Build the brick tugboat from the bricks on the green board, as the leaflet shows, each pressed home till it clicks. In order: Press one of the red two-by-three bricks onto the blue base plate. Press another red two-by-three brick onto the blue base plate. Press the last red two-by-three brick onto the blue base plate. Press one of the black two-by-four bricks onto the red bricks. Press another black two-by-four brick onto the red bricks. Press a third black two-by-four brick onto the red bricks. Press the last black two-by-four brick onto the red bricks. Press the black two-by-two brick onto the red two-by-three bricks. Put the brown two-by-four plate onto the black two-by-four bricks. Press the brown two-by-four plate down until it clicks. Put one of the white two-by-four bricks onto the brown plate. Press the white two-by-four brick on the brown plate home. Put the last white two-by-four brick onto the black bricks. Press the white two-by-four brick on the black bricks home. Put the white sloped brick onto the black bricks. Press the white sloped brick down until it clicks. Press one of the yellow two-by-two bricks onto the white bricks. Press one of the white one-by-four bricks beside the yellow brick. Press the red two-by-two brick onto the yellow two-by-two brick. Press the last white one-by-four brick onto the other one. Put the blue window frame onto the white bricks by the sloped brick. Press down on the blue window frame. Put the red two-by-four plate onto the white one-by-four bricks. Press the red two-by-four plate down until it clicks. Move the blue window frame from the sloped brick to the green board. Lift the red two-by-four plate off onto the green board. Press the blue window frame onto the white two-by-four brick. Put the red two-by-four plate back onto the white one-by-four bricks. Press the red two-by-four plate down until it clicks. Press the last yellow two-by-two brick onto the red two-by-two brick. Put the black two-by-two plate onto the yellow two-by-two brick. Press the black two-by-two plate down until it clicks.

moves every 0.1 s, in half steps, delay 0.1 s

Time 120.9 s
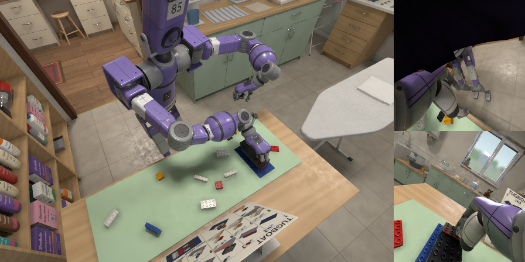C552 R571698360523594476550467420000t521544580i517547624m506543574r490540566e480649359 L556683444500600500599500487029t516484624i515423626m507457574r490460566e564635508

R498500499
hold
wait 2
R498502500
R498506500
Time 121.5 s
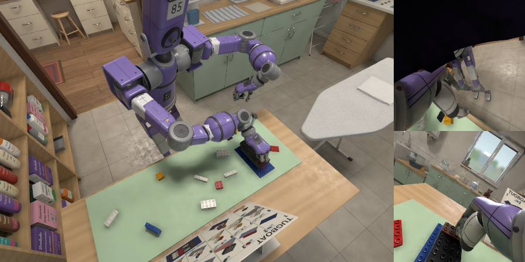C552 R571698360523594476550468420000t521544580i517547624m506543574r490540566e479649358 L556683444500600500599500487029t516484624i515423626m507457574r490460566e564635508

R498514500
R500522500
R500530500
R500538500
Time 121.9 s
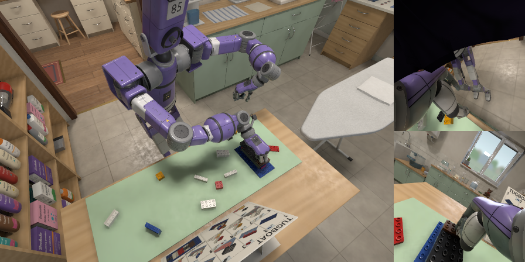C552 R571700360524594476550467420000t521544580i518546624m506543574r490540566e479651359 L555683445500600500599500487029t516484624i515423626m507457574r490460566e564635508

R498538500
Ri500503501
R500532498i500503501
R500530498
R501516498i499503501e502496500
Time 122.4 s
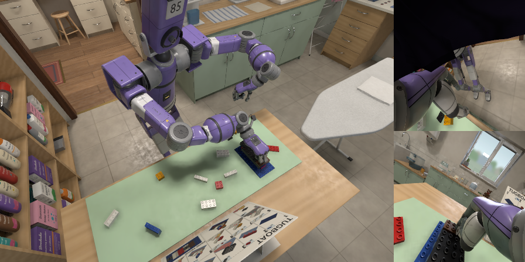C552 R570701360525594475550466420000t521544580i517547624m506543574r490540566e479652359 L555683445500600500599500487029t516484624i515423626m507457574r490460566e564635508

R501504498i499504501
R501500496i499502501
hold
hold
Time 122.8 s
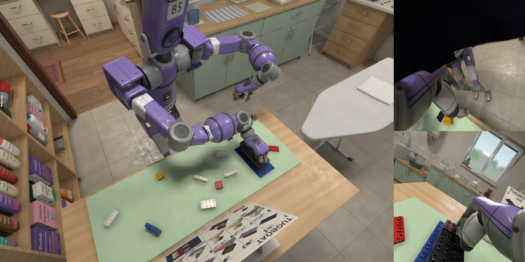C552 R571701360524594476550467420000t521544580i517548625m506543574r490540566e479650359 L556683444500600500599500487029t516484624i515423626m507457574r490460566e564635508

hold
Ri500501500
hold
R500500500
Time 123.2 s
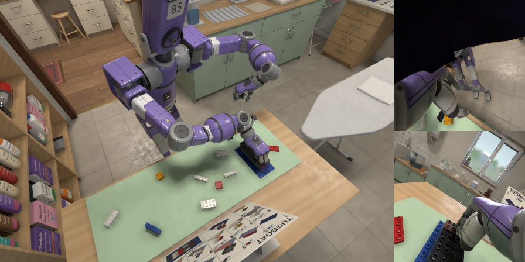C552 R571701360523594476550467420000t521544580i517549625m506543574r490540566e479650359 L556683444500600500599500487029t516484624i515423626m507457574r490460566e564635508

R500494500i500500501
R500484500
R500476500i500497499
R500472500i500499500
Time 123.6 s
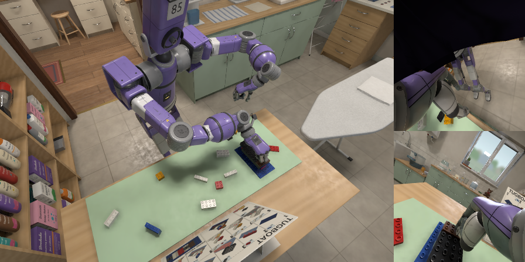C552 R570698360523594476550467420000t521544580i517547624m506543574r490540566e479649358 L556683444500600500599500487029t516484624i515423626m507457574r490460566e564635508

R500466500i500501500
R500464500
R500474500
hold
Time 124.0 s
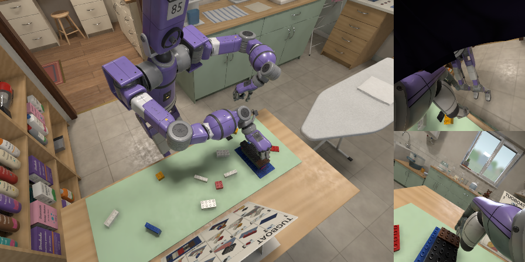C552 R570691360523594476550467420000t521544580i517548624m506543574r490540566e479646357 L556683444500600500599500487029t516484624i515423626m507457574r490460566e564635508

hold
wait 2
Ri500498500
Rt500501508i499506502m500500504
Rt498493527i500525504m499502520
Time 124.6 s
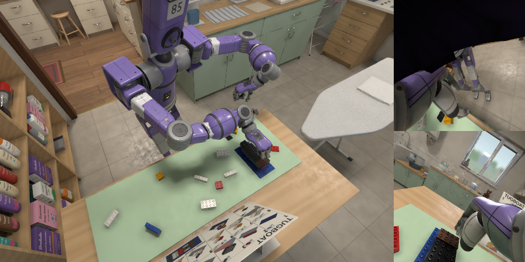C552 R570691360523594476550467420000t521544582i517549625m506543575r490540566e479646357 L556683444500600500599500487029t516484624i515423626m507457574r490460566e564635508

Rt496470542i502544503m499522542
Rt494447533i506546499m500555544
Rt496452515i505528497m501553528
Rt498474500i505516496m501538508
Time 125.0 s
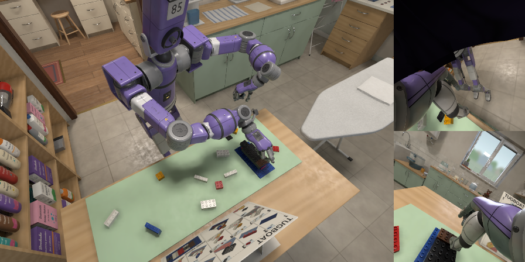C552 R570691360523594476550468420081t515498625i521598627m506589626r490540566e479646357 L556683444500600500599500487029t516484624i515423626m507457574r490460566e564635508

Rt500490498m501517500
hold
hold
R490490492500494502500t500504501i500497501m500498500
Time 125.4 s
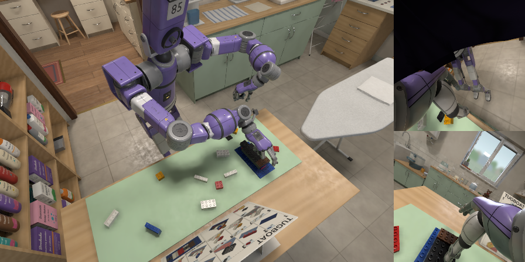C552 R570691360523594476550468420096t515488623i524605625m506606626r490540566e479646357 L556683444500600500599500487029t516484624i515423626m507457574r490460566e564635508

R475482481503488503500t500507502i500494501m500496500e469480464
R454490464505478505500t500506501i500495501m500496500e439480441
R437504453506470507500i500498500m500496500e413486430
R428514447506466509500i500502499m500496500e399492429
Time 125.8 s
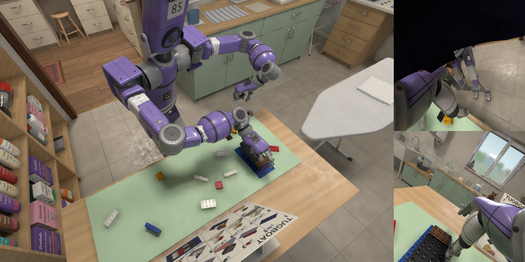C552 R562690354523596482562471427088t516495625i523595627m506601626r490540566e468643347 L556683444500600500599500487029t516484624i515423626m507457574r490460566e564635508

R425512446506464509500i500504498e395488439
R425514446507464511500e393486447
R428512447507464511500e398482459
R425516446505462511500t500503501i501508498m500499500e402480468
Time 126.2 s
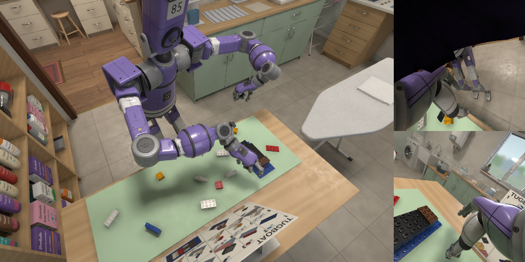C552 R545693342519598492582480447087t515495624i523595627m506598626r490540566e447640336 L556683444500600500599500487029t516484624i515423626m507457574r490460566e564635508

R425514446505462511500t500508501i500505499m500497500r500500498e410476476
R425514446505464511500t499500500i500503499m500500499r501500500e416472483
R425516446503464512500i500499499m500501500
R428514447503462512500r500500501
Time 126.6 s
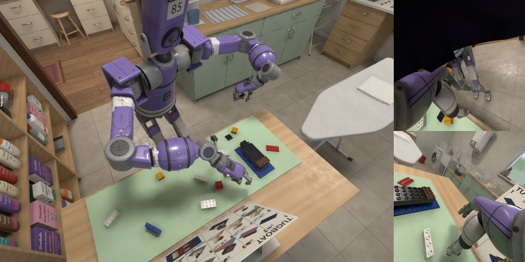C552 R532696333514599498593487467086t515497625i523599626m506598625r490540566e430635332 L556683444500600500599500487029t516484624i515423626m507457574r490460566e564635508

R428514447501462512500
R428512449500464510500t500499500
R426514448501464512500
R431514451498464511500
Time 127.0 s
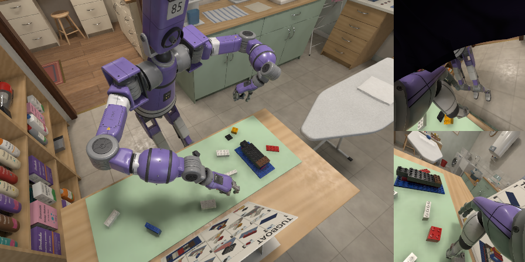C552 R517698323506600501599494491088t515495625i524599625m506598626r490540566e419632332 L556683444500600500599500487029t516484624i515423626m507457574r490460566e564635508

R436512456498466511500
R451510466500472508500
R466508477499480506500
R481504488
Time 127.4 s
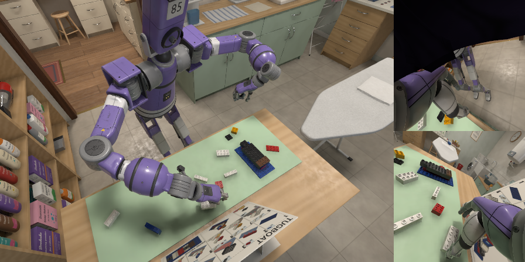C552 R506701315500600501599499511088t515495625i524599625m506598626r490540566e414635332 L556683444500600500599500487029t516484624i515423626m507457574r490460566e564635508

hold
hold
hold
hold
R501520498t500504500i500495500m500496500
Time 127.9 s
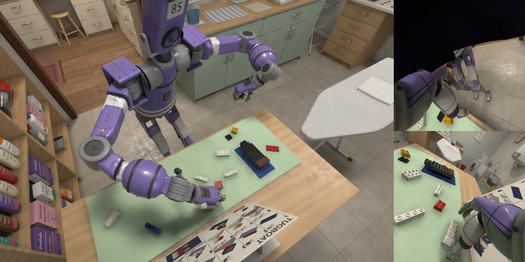C552 R505701315500600500599500512088t515495625i524599625m506598626r490540566e414635332 L556683444500600500599500487029t516484624i515423626m507457574r490460566e564635508

R501540494500498500500e512512499
R501552496i500495500m500495500
R501546498t500503500i500495500m500495500
R500530500t500503500i500495500m500495500
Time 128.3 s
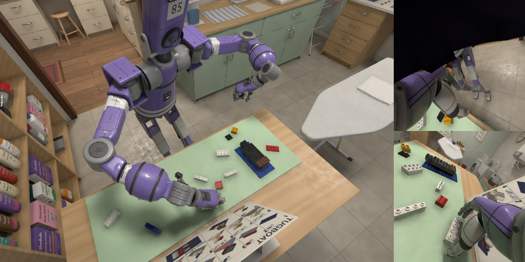C552 R505709314500600501599500513078t515500625i523592625m506593626r490540566e416638332 L556683444500600500599500487029t516484624i515423626m507457574r490460566e564635508

Rt500503500i500495500m500495500
Rt500503500i500495500m500495500
Rt500503500i500495500m500495500
Rt500503500i500495500m500495500
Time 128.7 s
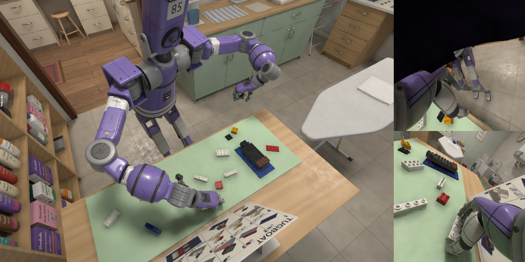C552 R505711314500600500599500513067t515504625i523585625m506586626r490540566e417639332 L556683444500600500599500487029t516484624i515423626m507457574r490460566e564635508

Rt500503500i500495500m500495500
Rt500503500i500495500m500495500
Rt500499500i500495500m500495500
Rt500500499i500499500m500499500
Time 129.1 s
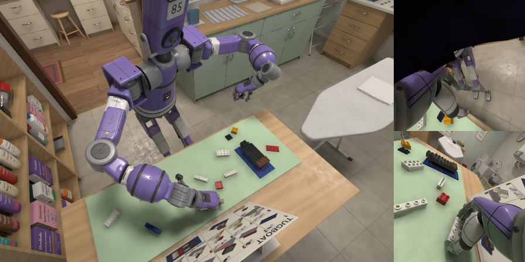C552 R505711314500600500599500513061t515504625i523581625m506581626r490540566e417639332 L556683444500600500599500487029t516484624i515423626m507457574r490460566e564635508

Rt501513500i500496500m500496499r500500498
Rt501526498i499491499m500491498r500500497
Rt502533496i499486498m500486496r500500497
Rt501530496r500500497
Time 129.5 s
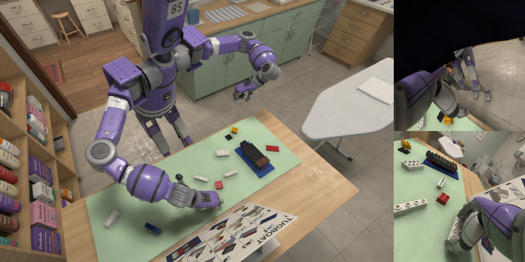C552 R505711314500600500599500513058t515507624i523580625m507581625r490540564e416639332 L556683444500600500599500487029t516484624i515423626m507457574r490460566e564635508

Rt502532495i499482497m499483496r500500497
R500496500i499483497r500500497
R502476501r500500497
R510456508
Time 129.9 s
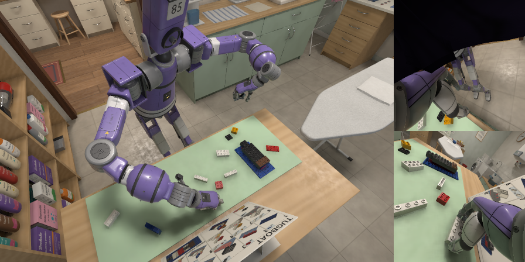C552 R505709314500600500599500513057t515507625i524580625m506580625r490540560e416638332 L556683444500600500599500487029t516484624i515423626m507457574r490460566e564635508

R534454531500494500500r500501497
R560468554500488500500e544482496
R583478571500484500500e565486497
R585482572500484500500r500501499e574490499
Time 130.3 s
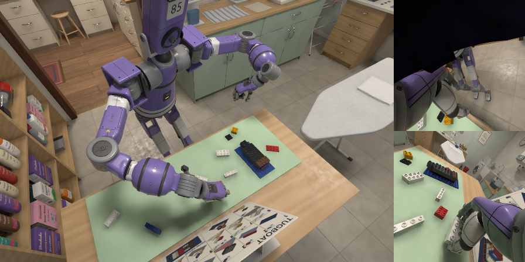C552 R516701323500600500598500520057t515507625i524579625m506580625r490541557e423635332 L556683444500600500599500487029t516484624i515423626m507457574r490460566e564635508

R586486574500482500500e577496504
R585484572500482500500e582496509
R586484574500484500500e583498513
R583486573500484500500e582500517
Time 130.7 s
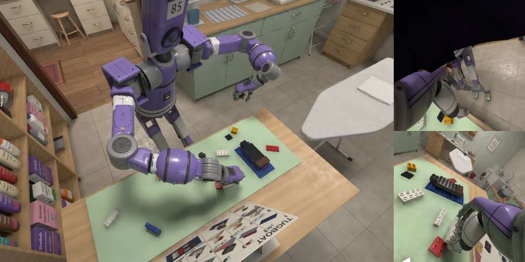C552 R533699338499600500595501531057t515507625i524579625m506580625r490542556e440634333 L556683444500600500599500487029t516484624i515423626m507457574r490460566e564635508

R586484574500484498500e584500523
R586482574500484498500e587498531
R583486573500484500500e585500537
R585486572500482500500e591502546
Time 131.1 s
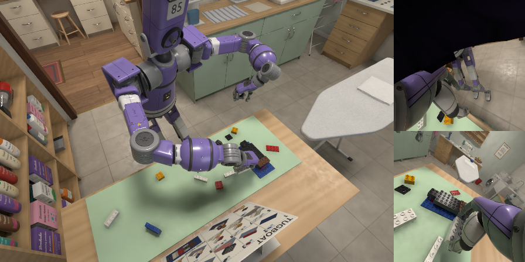C552 R551695353499600500591500542057t515507625i524579625m506580625r490542556e458634339 L556683444500600500599500487029t516484624i515423626m507457574r490460566e564635508

R583486571500484498500
R575488566500486498500
R555504549500490500500
R534518529500494500500
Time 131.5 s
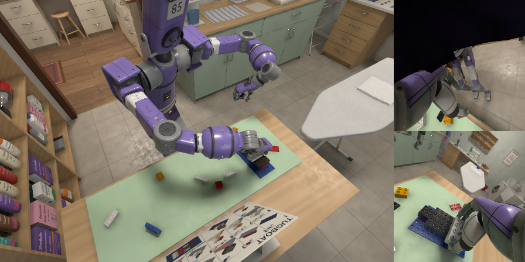C552 R566694366499600500586500552057t515507625i524579625m506580625r490542556e474635350 L556683445500600500599500487029t516484624i515423626m507457574r490460566e564635508

R513518509
R505508503
R500500500500500498500
R500500500
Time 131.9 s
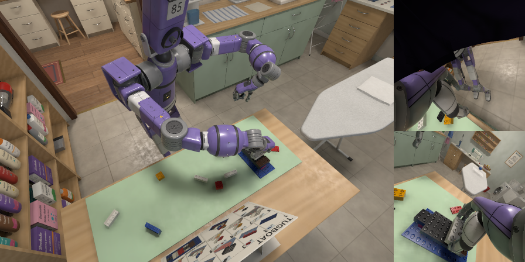C552 R567696368500600500585500552057t515507625i524579625m506580625r490542556e476637352 L556683444500600500599500487029t516484624i515423626m507457574r490460566e564635508

hold
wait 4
R499504496
R499510494
R499514494
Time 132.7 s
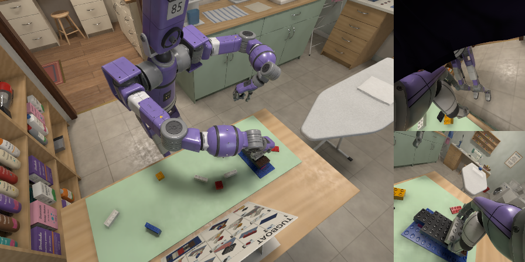C552 R567697367500600500585500552057t515507625i524579625m506580625r490542556e475638352 L556683444500600500599500487029t516484624i515423626m507457574r490460566e564635508

R499512496
R501508498
R503504495
hold
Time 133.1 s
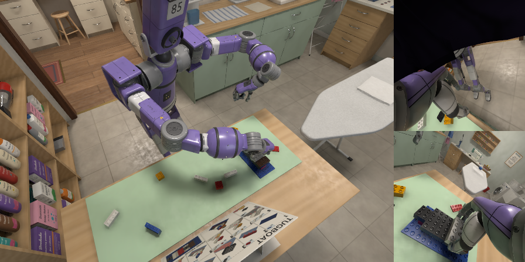C552 R568699366500600500585500552057t515507625i524579625m506580625r490542556e476639352 L556683444500600500599500487029t516484624i515423626m507457574r490460566e564635508

hold
R503502503
R508502506
hold
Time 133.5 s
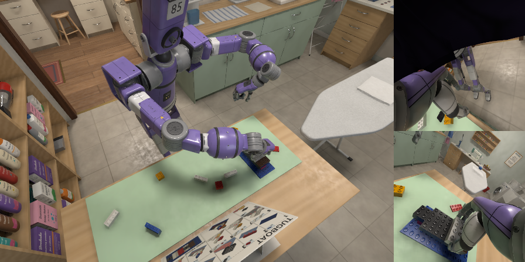C552 R568699366500600500585500552057t515507625i524579625m506580625r490542556e477639353 L556683444500600500599500487029t516484624i515423626m507457574r490460566e564635508

hold
R500502498
R497502497
hold
R498504499
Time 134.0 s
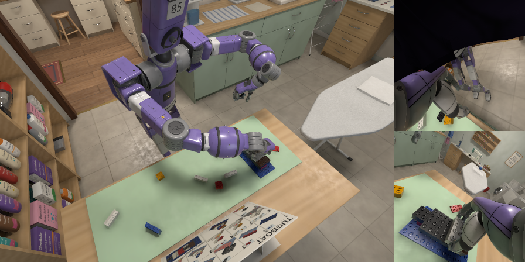C552 R568699367500600500585500552057t515507625i524579625m506580625r490542556e477639353 L556683445500600500599500487029t516484624i515423626m507457574r490460566e564635508

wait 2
Rt501517499i499492499m500492498
Rt500499500i500499500m500499500
Ri500501500m500501500
Rt500499500i500501500m500501500
Rt500499500i500502500m500502500
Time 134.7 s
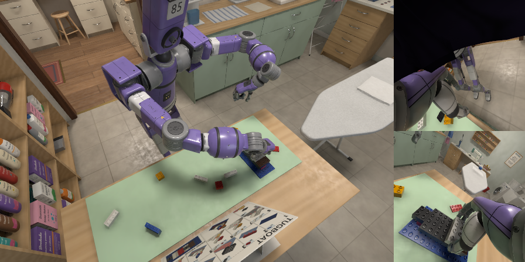C552 R568699366500600500585500552062t515504624i524581625m506581625r490542556e476639353 L556683444500600500599500487029t516484624i515423626m507457574r490460566e564635508

Rt500498500i500503500m500503500
Rt500494500i500511500m500511500r500499504
Rt500496500i500509500m500509500r500499505
Rt500499500r500499505
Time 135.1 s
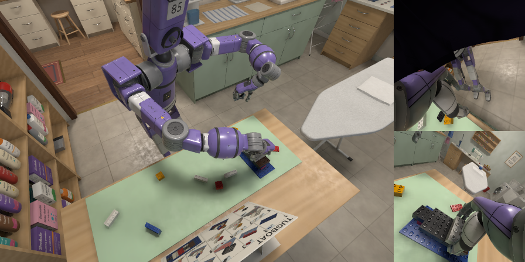C552 R568699366500600500585500552073t515501624i524589625m506589625r490542558e476640353 L556683444500600500599500487029t516484624i515423626m507457574r490460566e564635508

Rt500502500m500501500r500499505
Rr500499505
hold
Rt500501500
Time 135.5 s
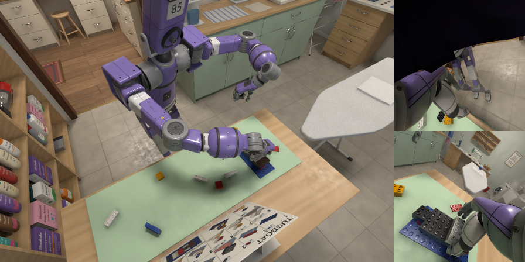C552 R568699366500600500585500552075t515501624i524591625m506592625r490540565e476640353 L556683444500600500599500487029t516484624i515423626m507457574r490460566e564635508

hold
R500492500
R500482500
R500470500e499476496
R500462500
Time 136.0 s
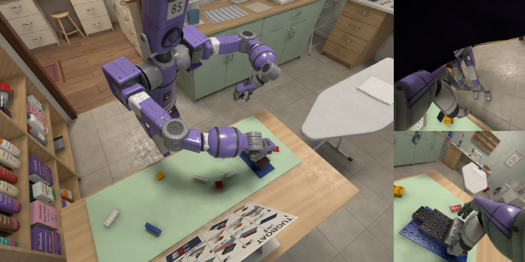C552 R568697366500600500585500552074t515502624i524591625m506592625r490540566e476637352 L556683444500600500599500487029t516484624i515423626m507457574r490460566e564635508

R500466500
hold
hold
R500500498
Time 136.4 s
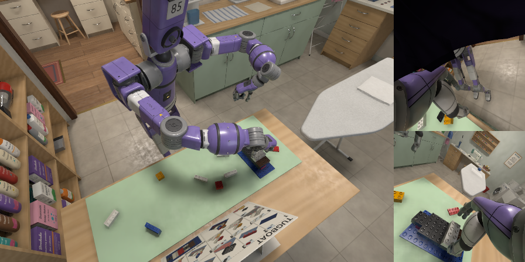C552 R568692366500600500585500552074t515502624i524591625m506592625r490540566e476635352 L556683444500600500599500487029t516484624i515423626m507457574r490460566e564635508

hold
Rt505503501i500503500
Rt531520500i501512498m500509500r500499507
Rt553546487i502534487m499525498r499508533
Rt550568468i502540480m499547488r495549553
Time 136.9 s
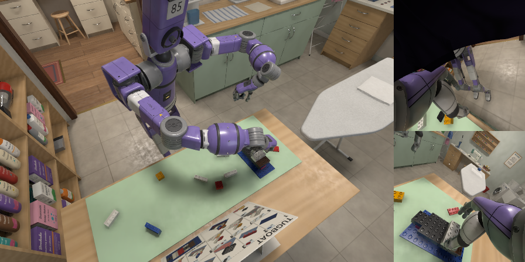C552 R568692366500600500585500552069t547521624i525607622m506603626r489539578e476635352 L556683444500600500599500487029t516484624i515423626m507457574r490460566e564635508

Rt517576454i501532480m498548479r493594531
Rt488559461m499529484r494594495
Ri500507493m499512490r496556476
Rt493510492i499499501m500502498
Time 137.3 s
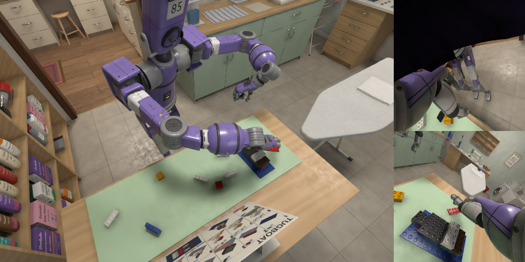C552 R568692366500600500585500552029t562600576i526639602m505649607r483640602e476635352 L556683444500600500599500487029t516484624i515423626m507457574r490460566e564635508

Rt498495505i494478517m499479513r500496504
Rt494480512i491445527m499431517r502455521
Rt483466513i493421519m501403484r506411504
Rt471457503i498433505m502423457r507412464
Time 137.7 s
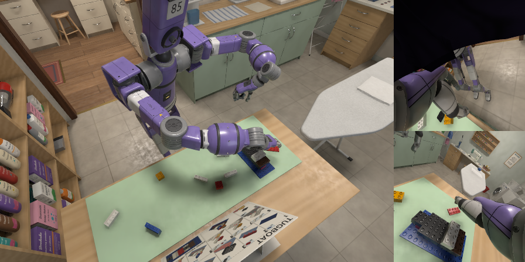C552 R568692366500600500585500552000t552583587i517587628m503578621r485593620e476635352 L556683444500600500599500487029t516484624i515423626m507457574r490460566e564635508

Rt472462494i501461496m503465458r505447450
Rt479476493i501487497
Rt491490497i500495499m500498493
Rt496497498i500497499m500500495r500500494
